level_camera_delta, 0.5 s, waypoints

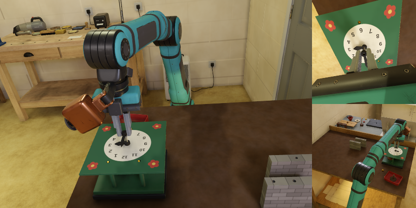R -124 386 526, 0 100 0, 100 0 -3, 15. Base. Camera 1453, -5 51 86, 99 10 0

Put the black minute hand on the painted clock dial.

R501503500500500500485 B500500500
